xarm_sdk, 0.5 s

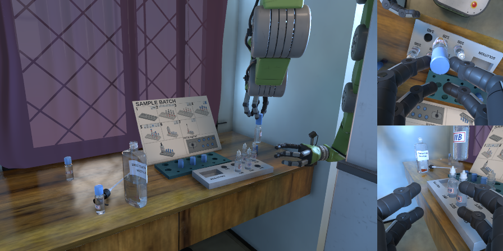R 296 -125 851, 35 94 0, 94 -35 0, 46, tips 18 -31 146, 18 31 146, -18 31 146, -18 -31 147. L 379 -49 1003, 0 0 -100, -33 95 0, 19, tips 18 17 147, 18 -18 147, -18 -11 144, -18 12 144. Base. Camera -347 646 1206, 85 -47 -25, -48 -88 1
right.set_servo_cartesian([295.7, -124.6, 850.6, -27.2, -89.7, -83.1])
right.set_gripper_position(308)
right.move_thumb(18.4, -30.8, 146.2)
right.move_index(18.4, 30.9, 146.5)
right.move_middle(-18.4, 30.8, 146.1)
right.move_ring(-18.4, -30.7, 146.6)
left.set_servo_cartesian([379.0, -48.7, 1002.9, -179.7, 0.1, -160.9])
left.set_gripper_position(128)
left.move_thumb(18.2, 17.2, 146.9)
left.move_index(18.4, -17.8, 146.7)
left.move_middle(-18.4, -10.6, 144.4)
left.move_ring(-18.4, 11.9, 144.3)
base.move(0.0, 0.0, 0.0)

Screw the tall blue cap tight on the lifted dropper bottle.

right.set_servo_cartesian([295.6, -124.5, 850.5, -68.5, -89.9, -41.9])
right.set_gripper_position(307)
right.move_middle(-18.4, 31.2, 146.0)
left.set_servo_cartesian([319.5, -86.2, 933.9, -180.0, -0.4, -134.4])
left.set_gripper_position(30)
left.move_thumb(18.2, 14.2, 145.9)
left.move_index(18.4, -14.3, 146.3)
left.move_middle(-18.4, -15.6, 146.0)
left.move_ring(-18.4, 16.9, 146.1)
base.move(0.1, -0.1, 0.0)
